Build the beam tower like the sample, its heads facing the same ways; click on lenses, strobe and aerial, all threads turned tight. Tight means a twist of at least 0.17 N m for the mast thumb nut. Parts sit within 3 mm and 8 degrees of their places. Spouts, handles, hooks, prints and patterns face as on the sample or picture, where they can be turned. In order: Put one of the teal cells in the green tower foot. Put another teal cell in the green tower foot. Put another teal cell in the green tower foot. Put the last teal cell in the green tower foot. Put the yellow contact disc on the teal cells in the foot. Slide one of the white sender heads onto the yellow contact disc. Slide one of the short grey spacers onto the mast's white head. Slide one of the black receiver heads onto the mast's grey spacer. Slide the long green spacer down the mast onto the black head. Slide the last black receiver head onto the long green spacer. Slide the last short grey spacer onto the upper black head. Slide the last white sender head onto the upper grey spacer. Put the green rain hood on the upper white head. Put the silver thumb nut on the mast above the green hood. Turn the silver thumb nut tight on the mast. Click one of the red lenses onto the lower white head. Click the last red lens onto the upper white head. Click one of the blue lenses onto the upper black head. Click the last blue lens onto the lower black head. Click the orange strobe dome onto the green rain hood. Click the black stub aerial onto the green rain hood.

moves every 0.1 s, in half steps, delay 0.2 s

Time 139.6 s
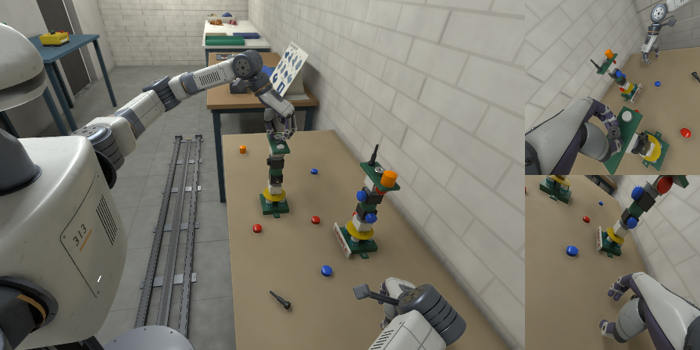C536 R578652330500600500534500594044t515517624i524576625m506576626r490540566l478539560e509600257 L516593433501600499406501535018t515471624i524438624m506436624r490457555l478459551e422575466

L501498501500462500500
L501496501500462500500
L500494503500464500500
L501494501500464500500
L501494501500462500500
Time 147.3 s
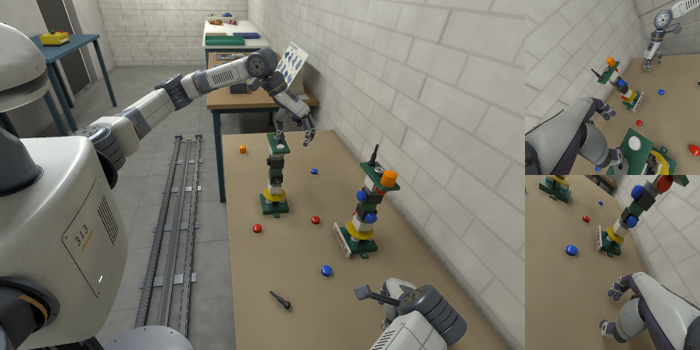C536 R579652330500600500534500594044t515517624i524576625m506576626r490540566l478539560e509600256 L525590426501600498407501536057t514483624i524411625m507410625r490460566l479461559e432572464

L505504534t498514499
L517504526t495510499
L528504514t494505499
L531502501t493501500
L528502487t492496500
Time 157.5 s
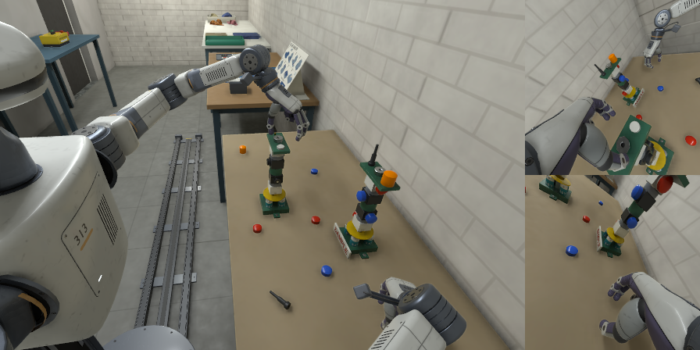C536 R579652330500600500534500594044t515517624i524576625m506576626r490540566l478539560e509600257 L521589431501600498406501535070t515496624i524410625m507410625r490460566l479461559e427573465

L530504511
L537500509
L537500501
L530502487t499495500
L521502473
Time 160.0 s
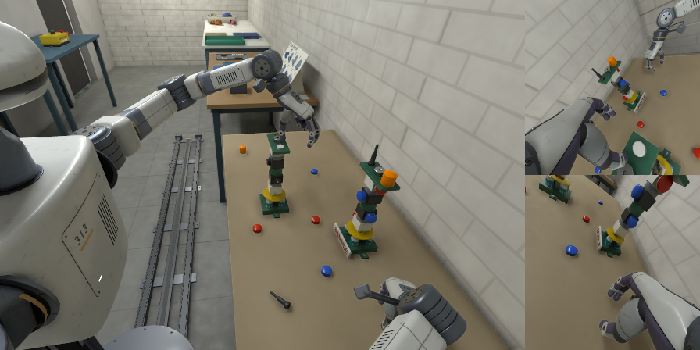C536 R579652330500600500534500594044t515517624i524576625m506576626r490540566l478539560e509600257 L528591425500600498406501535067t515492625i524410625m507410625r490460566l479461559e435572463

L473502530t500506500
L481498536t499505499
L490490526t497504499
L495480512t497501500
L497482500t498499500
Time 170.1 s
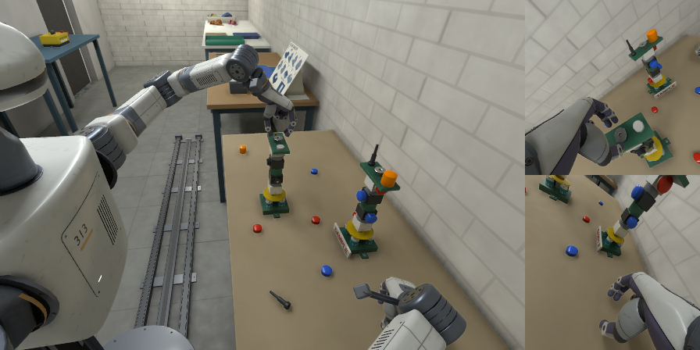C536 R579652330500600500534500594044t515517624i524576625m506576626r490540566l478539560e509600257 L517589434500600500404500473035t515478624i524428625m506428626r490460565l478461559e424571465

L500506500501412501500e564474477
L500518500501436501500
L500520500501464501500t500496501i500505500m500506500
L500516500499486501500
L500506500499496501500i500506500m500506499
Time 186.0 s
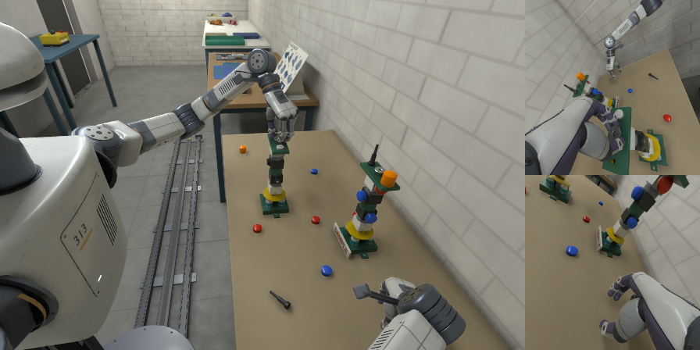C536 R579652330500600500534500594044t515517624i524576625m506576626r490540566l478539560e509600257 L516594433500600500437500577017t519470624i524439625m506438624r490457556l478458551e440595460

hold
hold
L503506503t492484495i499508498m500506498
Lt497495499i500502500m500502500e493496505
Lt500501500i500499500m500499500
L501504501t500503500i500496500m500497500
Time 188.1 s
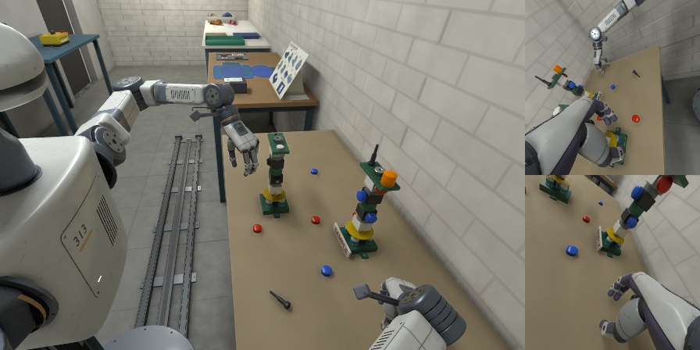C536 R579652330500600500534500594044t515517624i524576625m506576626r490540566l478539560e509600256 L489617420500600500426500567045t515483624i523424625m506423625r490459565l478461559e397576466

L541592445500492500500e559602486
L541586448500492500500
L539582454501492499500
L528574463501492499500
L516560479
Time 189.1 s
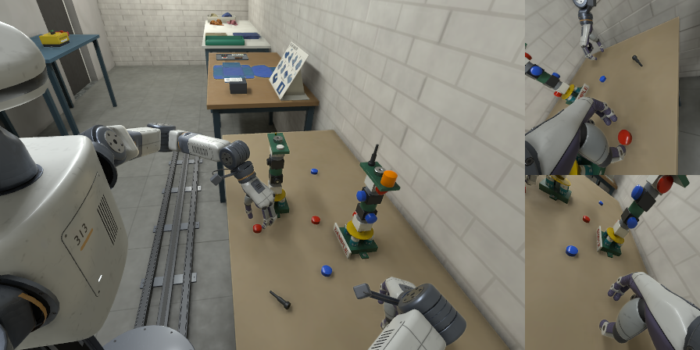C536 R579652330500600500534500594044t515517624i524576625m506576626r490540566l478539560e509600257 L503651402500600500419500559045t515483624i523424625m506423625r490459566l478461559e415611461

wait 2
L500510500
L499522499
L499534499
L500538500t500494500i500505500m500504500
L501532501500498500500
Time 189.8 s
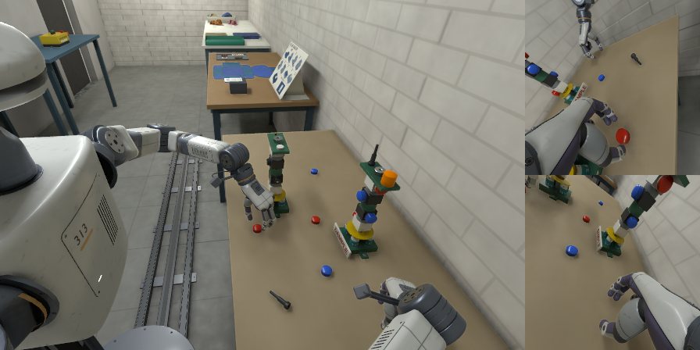C536 R579652330500600500534500594044t515517624i524576625m506576626r490540566l478539560e509600257 L502654402500600500420500559045t515483624i523424625m506423625r490459566l478461559e414612461

L500522500i500505500m500504501
L500510500t499495500i500505500m500504501
Li500505500m500505500
L500502500t500496500i500505500m500506500
Lt500495500i500505500m500506500
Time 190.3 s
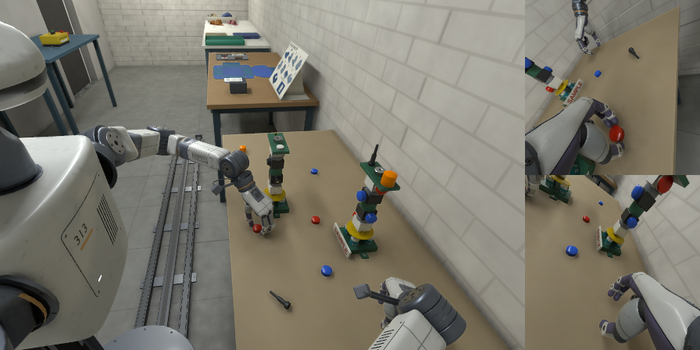C536 R579652330500600500534500594044t515517624i524576625m506576626r490540566l478539560e509600257 L502660402500600500419500559032t515477625i523431626m506428626r490459566l478461559e413614460

Lt500495500i500505500m500505500
Lt500499500i500501500m500506500
Lt500497499i500502499m500501499
L500500500t501489497i499505498m500504498l501500499
L500482500t502480495i499509498m499507497r500500497l501500497
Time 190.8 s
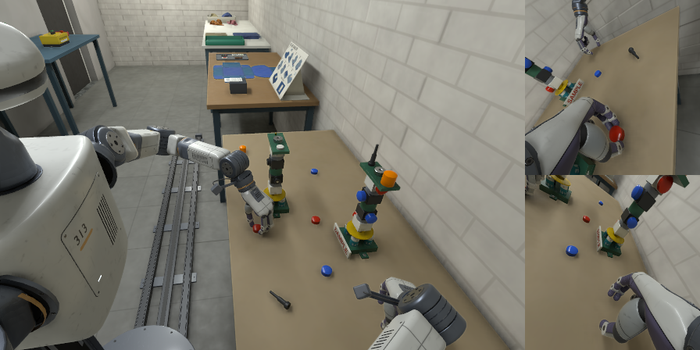C536 R579652330500600500534500594044t515517624i524576625m506576626r490540566l478539560e509600257 L502660402500600500419500559025t515476625i524435626m506436626r490459566l478461559e413614460

L500462500496500502500t502475493i499512497m499510496
L500452503485494502500t502477493r500500497
L502454504471488506500i498513496m500511496r500500497l501499498
L500456506464486508500l501499498
L499458501462486509500r500500497l500499498
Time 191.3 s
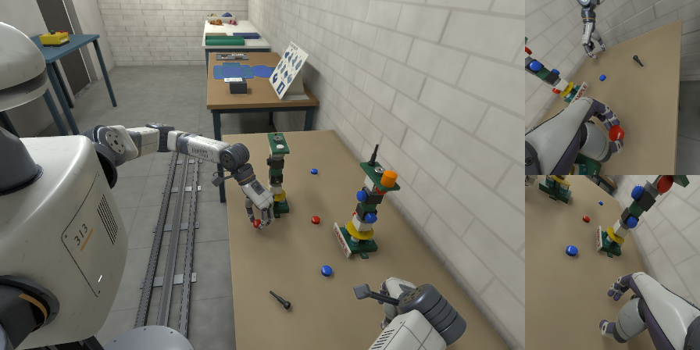C536 R579652330500600500534500594044t515517624i524576625m506576626r490540566l478539560e509600257 L502652402499600493417503556022t515472624i525436626m506436625r490459562l479461556e413612461

L493466493464486508500
L485476481465486509500r500499497l500500498
L479486473465486509500
L477494471462486509500r500499497l500499498
L474498482462486509500
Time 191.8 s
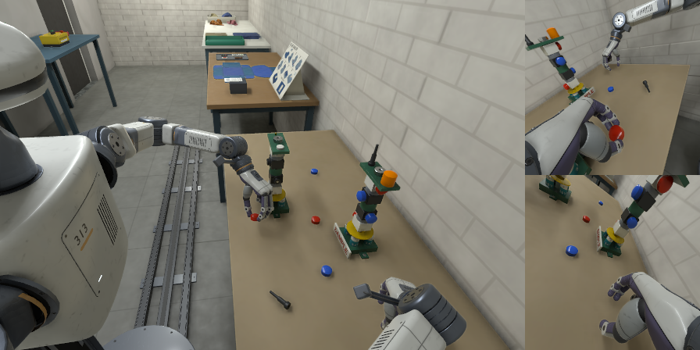C536 R579652330500600500534500594044t515517624i524576625m506576626r490540566l478539560e509600257 L500643399494592461410513543022t515473624i524436626m506436625r490459559l479460553e408607463

L471500496464486508500
L477500517464486508500r500499499l500499499
L486498536462486509500
L493498547462486509500
L494498548462484509500
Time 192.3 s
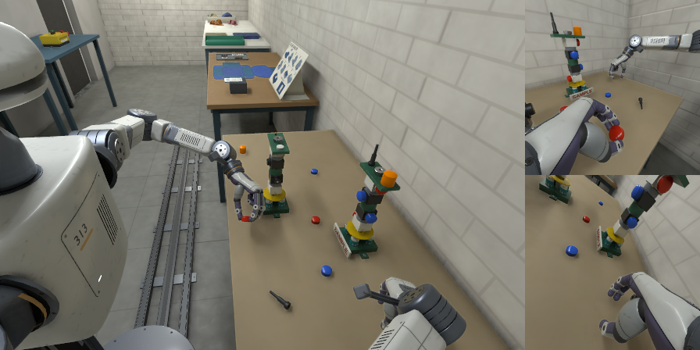C536 R579652330500600500534500594044t515517624i524576625m506576626r490540566l478539560e509600257 L494642397495573432405517526022t515473624i524436626m506436625r490458556l478458551e398601464

L495500547465484509500
L495500547464486508500
L497500545464488508500e474560472
L498500547462486509500e477572463
L500500545464486510500e481572459
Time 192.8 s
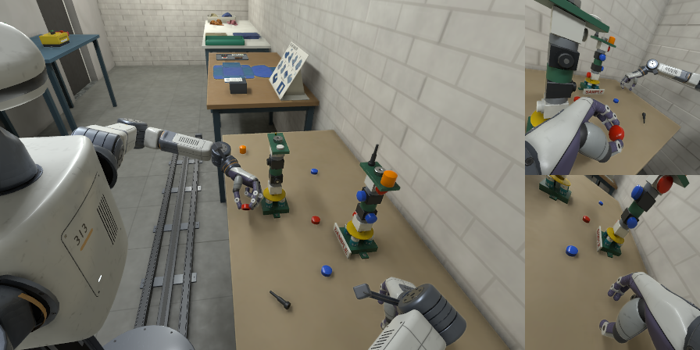C536 R579652330500600500534500594044t515517624i524576625m506576626r490540566l478539560e509600257 L493641409501547412401515507022t515473624i524436626m506436625r490457556l478458551e389608460

L498500544465486509500e486566458
L500502545464486508500e491564457
L500502545462486509500e495564455
L501502547464486508500e499550462
L504500552469488507500e507538471
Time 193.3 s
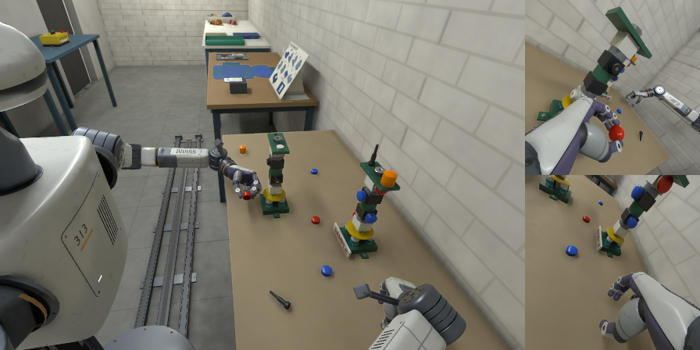C536 R579652330500600500534500594044t515517624i524576625m506576626r490540566l478539560e509600257 L493640421510516402401507491022t515473624i524436626m506436625r490457556l478458551e385626450

L513496576480492504500e529524489
L522496595493498502500
L544502601
L564510587
L580516558
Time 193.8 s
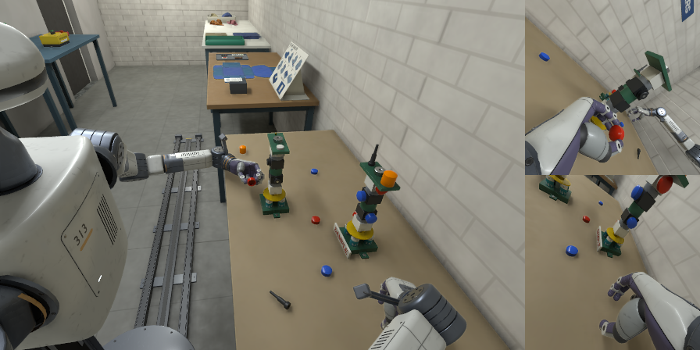C536 R579652330500600500534500594044t515517624i524576625m506576626r490540566l478539560e509600257 L497638439517499401401500483022t515473624i524436626m506436625r490457556l478458551e390634445

L582518531
L559514497
L531506474
L509502475
hold
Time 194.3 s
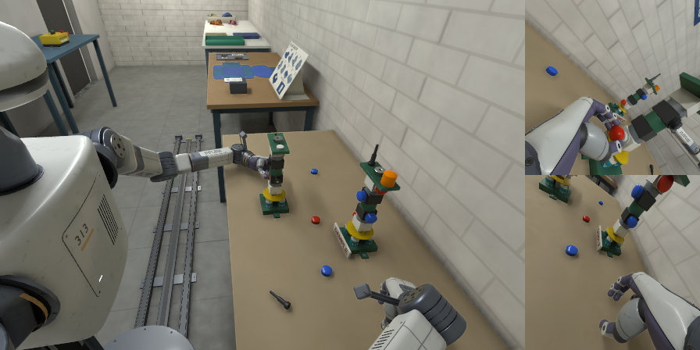C536 R579652330500600500534500594044t515517624i524576625m506576626r490540566l478539560e509600257 L514642448516499401401500484022t515473624i524436626m506436625r490457556l478458551e415634447

hold
hold
L498500496497500500500
L497498492
L498500490497500500500
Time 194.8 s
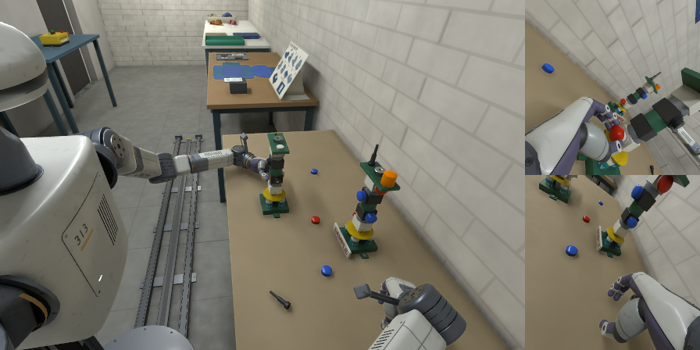C536 R579652330500600500534500594044t515517624i524576625m506576626r490540566l478539560e509600257 L514642446517499401401500483022t515473624i524436626m506436625r490457556l478458551e414635446

L501500490
L501502490
L501500490
L502500489
L502498489t503478493i497514495
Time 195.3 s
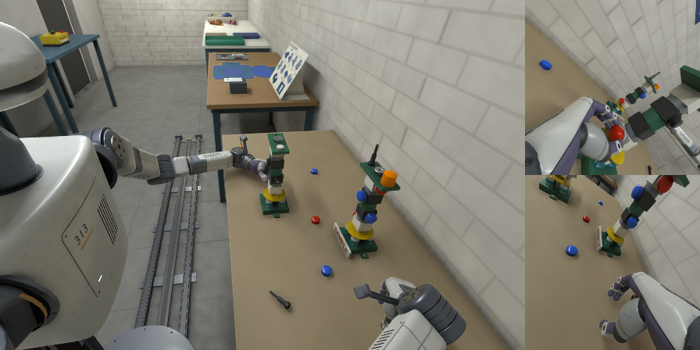C536 R579652330500600500534500594044t515517624i524576625m506576626r490540566l478539560e509600257 L514642444517497401401500483022t515473624i524436626m506436625r490457556l478458551e413636446

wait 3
Lt502489497i499507498m500505498
L500500497t500499500i501500500m500500501
L501500499t500502500i500498500m500498500
L501500499t500504500i500496500m500496500
L501500501t500507500i499492500m500492500r500501502l500501501
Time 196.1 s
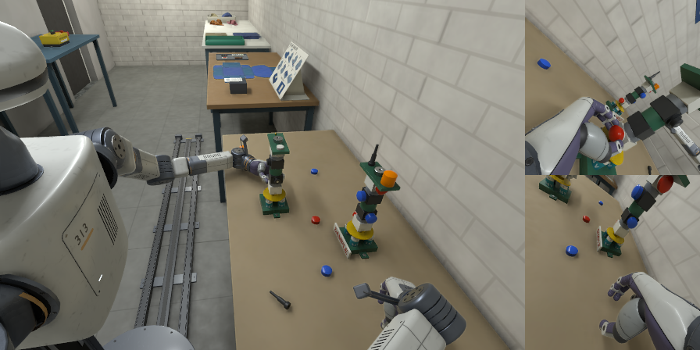C536 R579652330500600500534500594044t515517624i524576625m506576626r490540566l478539560e509600257 L515642443517497401401500483023t515474624i524435626m506435626r490457556l478458551e412636445

L500500506m500492500r500503503l501502505
L498500511t500502500i500496500m500495500r500502506l500501503
L497500516t500491500i501508500m500508500r500501508l501502507
L495500517t500485500i501513500m500513500r500500507
L494500516t500486500i500513500m500513500
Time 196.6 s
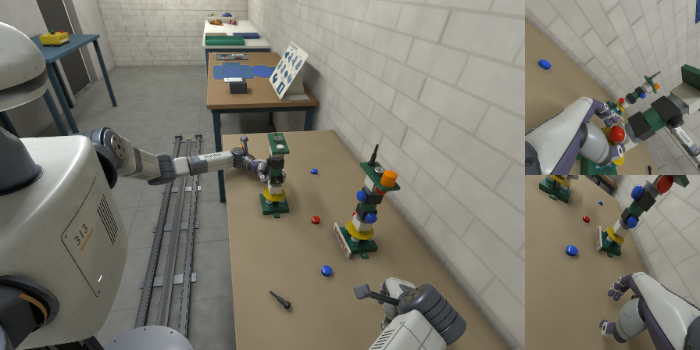C536 R579652330500600500534500594044t515517624i524576625m506576626r490540566l478539560e509600257 L515642444517497401401500483039t515481625i523427626m506426626r490460559l478460554e413636445

L496498510t500497499i499503499m500502499e499492507
Lt501491497i499506498m500506498r500500499l500500499
Lt500497499i500503499m500503499r500499500l500500501
Lt501490497i499507499m500507498r500499498l500500499
L500500497t501486495i499508498m500507497r500500497l501500497
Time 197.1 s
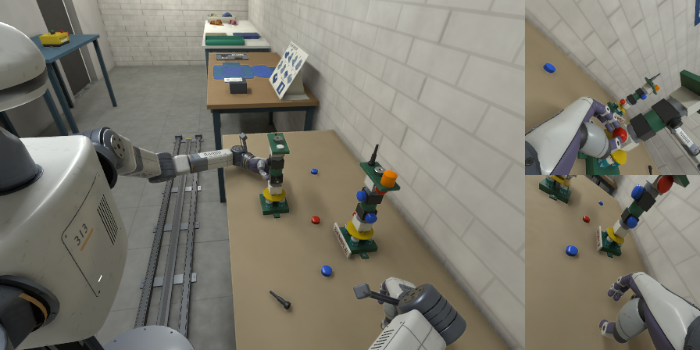C536 R579652330500600500534500594044t515517624i524576625m506576626r490540566l478539560e509600257 L514642447517497401401500483012t515466624i523440625m506439625r490460566l479461559e414635447

L500500494t502484494i499508497m499508496r500500497l501500497
L501500487t499506502i501497501m500498501r500500502l500500501
L502500480t500507503i500498501m500497502r500500501l500500501
L503500473501502499500t500508503i500496502m501496503r500500503l500500502
L504500466501504499500t500499500i500499501m500499501r500500499
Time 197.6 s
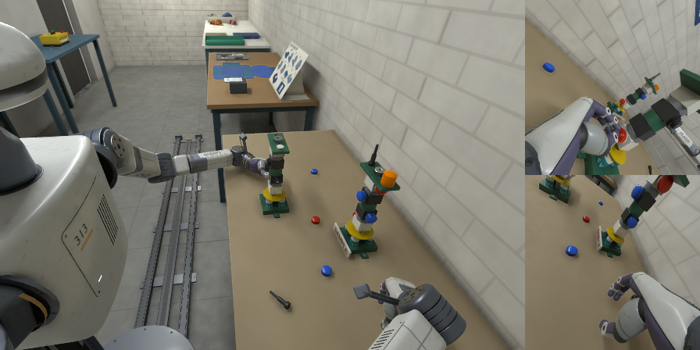C536 R579652330500600500534500594044t515517624i524576625m506576626r490540566l478539560e509600257 L514642446517497402401500483000t516456621i523447623m506447622r490460563l479461557e413635447

L504500460501506501500t501491497i500503499m500503499r500500497l500499498
L503500457501506501500t502485494i499505498m500505498l501500497
L502500459r500500497l501500497
L501500466t501487495i499504499l500500498
L500502476500504500500t501497499i500499501m500496501l500499500
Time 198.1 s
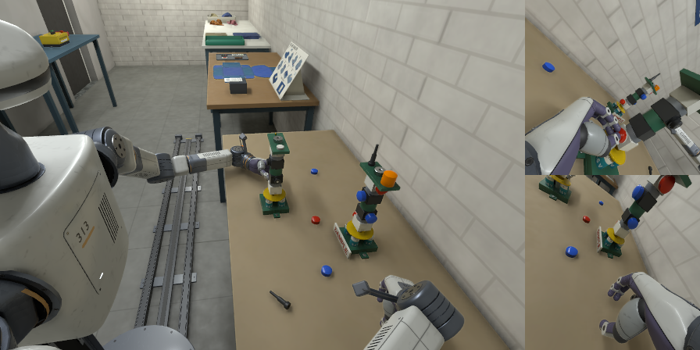C536 R579652332500600499534501594044t515517624i524576625m506576626r490540566l478539560e509600257 L514642446517497402402500483000t515459622i523447623m506448622r490460563l479460557e412635446

L501502487500502500500t500512502i501488502m500486503r500500502l500500502
L500502494t499521503i502483502m501480503r499499504l500501504
L500502497t499524503i502481502m500480503
L501502499i500486501m500483502r500500502l500500502
L501502499t500506500i499495500m500494500r500501501
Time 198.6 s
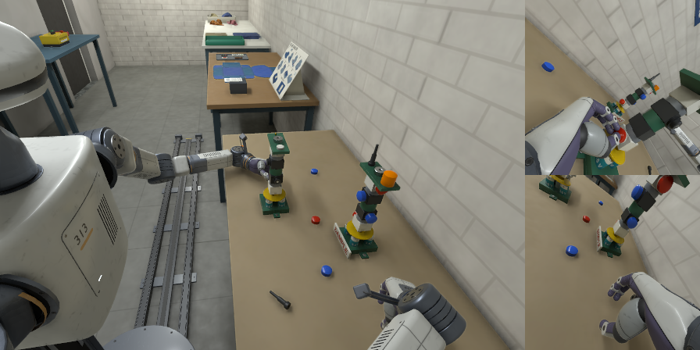C536 R579652330500600500535500594044t515517624i524576625m506576626r490540566l478539560e509600256 L514642446517497401401500483010t515465623i523439624m506440623r490460563l479461557e413635446

L504500493m500501500r500501501
L505500486t500490500i500504500m500505500
L505500486t500493500
L502502489i500504500m500505500
Lt500501500i500504500m500505500
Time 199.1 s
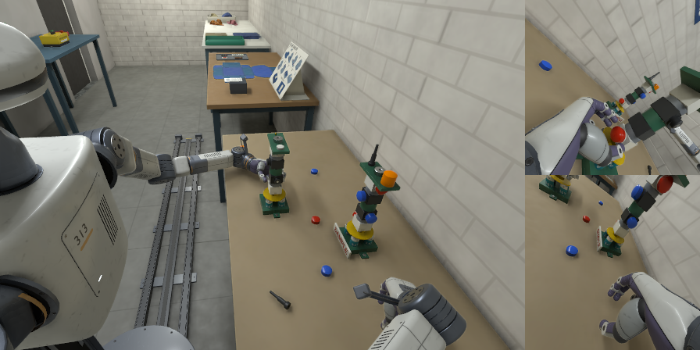C536 R579652330500600500534500594044t515517624i524576625m506576626r490540566l478539560e509600256 L514642444516497401401500484036t515478624i524428625m506427625r490460566l479461559e413636446

Li500504500m500505500
Li500504500m500505500
Li500505500m500505500
Lt501496499i500501499m500501499
Lt501488497i499504499m500504498r500499498l500500498
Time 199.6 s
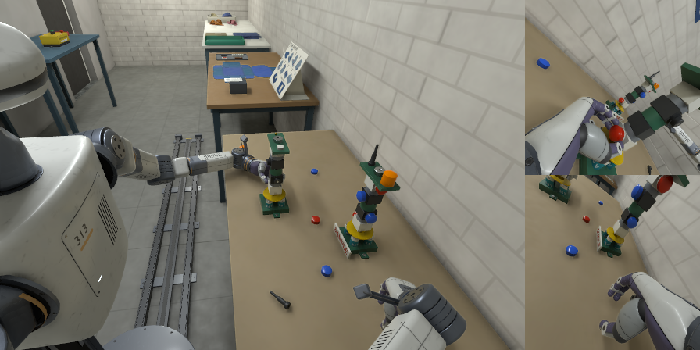C536 R579652330500600500534500594044t515517624i524576625m506576626r490540566l478539560e509600257 L515642443516497401401500484026t515476625i524434625m506435626r490460566l479461559e413636445

L499500504t502480494i499508497m499508496r500500497l501500497
L499498507t502479494i499510497m499510496
Li499511497r500500497l501499497
Li498510497r500500497
L499500507t502480494l500500498
Lr500500497l500500498
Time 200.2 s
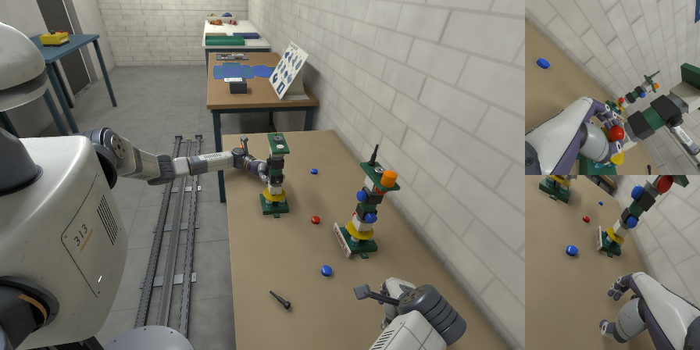C536 R579652330500600500534500594044t515517624i524576625m506576626r490540566l478539560e509600256 L515642443516497401401500484022t515473624i524435625m506436625r490460562l479460556e413636445

hold
R497490500 L499500504t501490498i499505499m500505499r500500499
R492472500 L500500500t501500500i501500500m500501500r500500502l500500501
R487446499 L499500499t500502500i500498500m500498500r500500502
R483424498 Lt500504500i500496500m500496500
R480406495 L498496509t500506500i499493500m500492500r500500502l501500502
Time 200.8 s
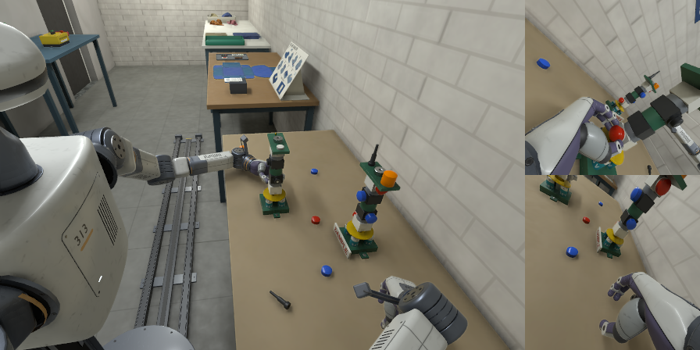C536 R578650330500600500534500594044t515517624i524576625m506576626r490540566l478539560e509599255 L515642443516497401401500484023t515474624i524435625m506435625r490460560l479460554e413636445

R477396496e501450474 L497494521i500493500m500492500l501501502
R476392494e502446477 L494488540i500496500m501495500r500500502l500501504
R474392496e500446482 L492482554t500501500r500500502l500501502
R474390496e499448486 L489466563t500503500i500497500m501497500r500500502l500500502
R474390496e500448492 L489448566m500497500r500500502l501500501
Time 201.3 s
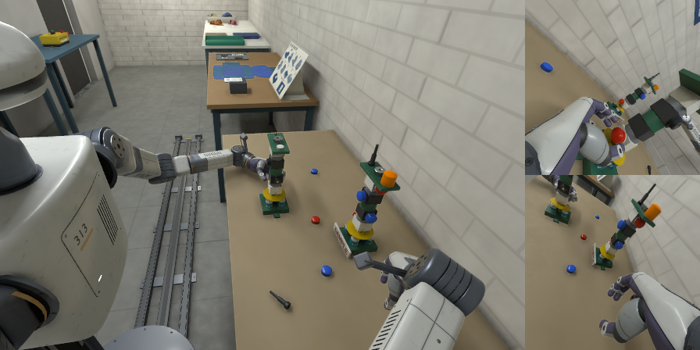C536 R573626329500600500535500594044t515517624i524576625m506576626r490540566l478539560e509588249 L514641447516497401401500484038t515480624i524427625m506426625r490460563l479461557e414635446

R474390496e500446497 L489440563r500500502
R474392496 L492442554l500500501
R474392496 L492452541
R476392497 L495462530
R476394497 L497476519
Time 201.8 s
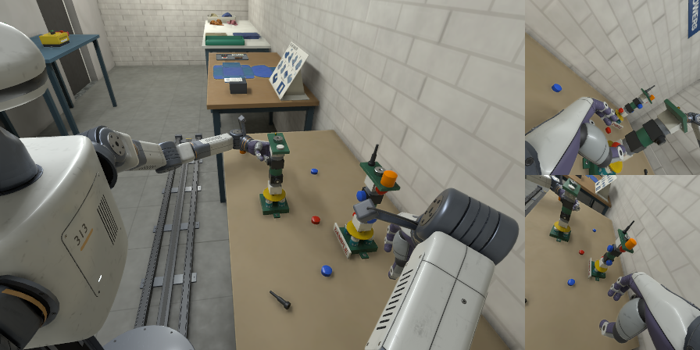C536 R566597328500600500535500594044t515517624i524576625m506576626r490540566l478539560e509575246 L511629463516497401401500484044t515483624i524424625m506423625r490460566l479461559e419626453

R479402497e493446510
R481418497e493452510
R487438496e493464507 L500502500
R491464498
R497484500
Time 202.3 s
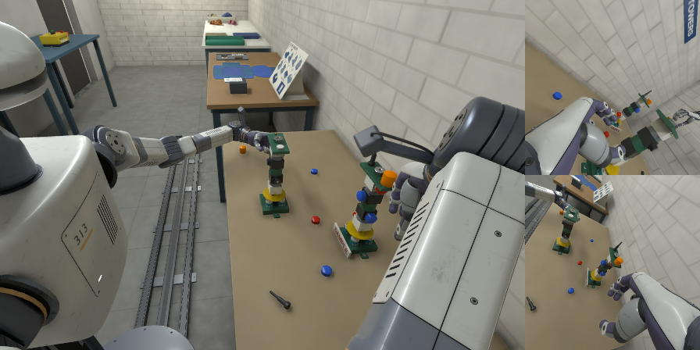C536 R560572327500600500535500594044t515517624i524576625m506576626r490540566l478539560e508561249 L510623467516497401401500484044t515483624i524424625m506423625r490460566l478461560e420623454

hold
hold
hold
B500502499
B500507498
B501515496
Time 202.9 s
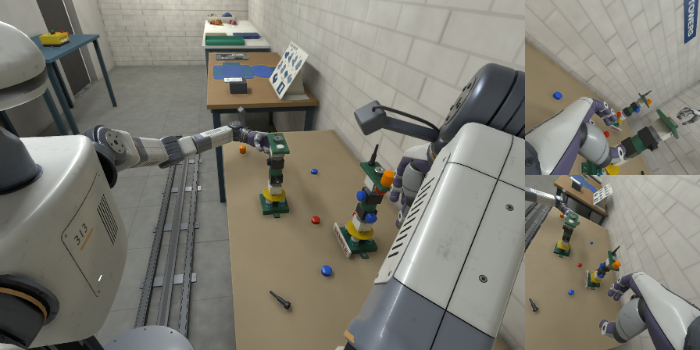C536 R559567327500600500534500594044t515517624i524576625m506576626r490540566l478539560e508559250 L510624467516497401401500484044t515483624i524424625m506423625r490460566l478461560e420623454

B501524493
B500532490
B500539488
B500545486
B499551485
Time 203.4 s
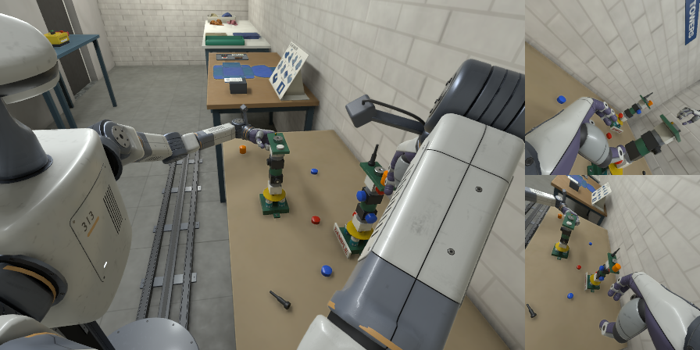C536 R558567333500600500536500593044t515517624i524576625m506576626r490540566l478539560e505559257 L512624474514497401401500486044t515483624i524424625m506423625r490460566l478461560e421623464

B498556483
R499500501 B497561482
B497565480
B496568479
B494569479
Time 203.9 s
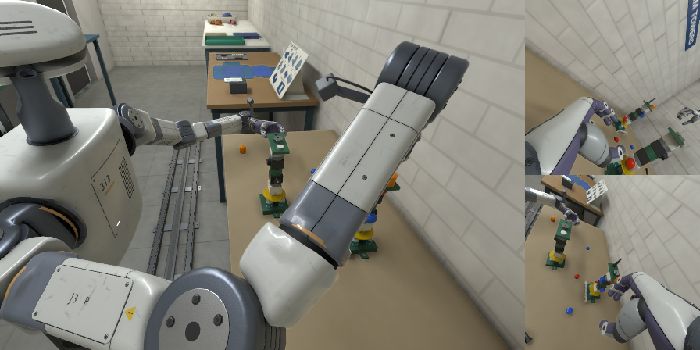C536 R552567352500600500542500591044t515517624i524576625m506576626r490540566l478539560e495559279 L516623496508497400400500492044t515483624i524424625m506423625r490460566l478461560e424623490

B493570479
B492570479
B491568479
B490566480
B489563481
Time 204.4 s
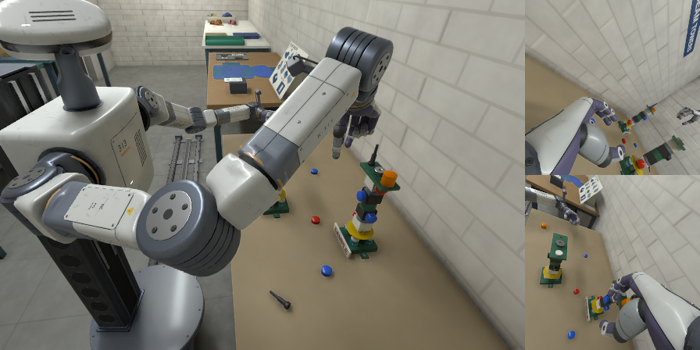C536 R545567377500600500549500587044t515517624i524576625m506576626r490540566l478539560e482559309 L520624523500497400400500500044t515483624i524424625m506423625r490460566l478461560e429623525

B489559482
B490554483
B490548485
B490542487
B492535489
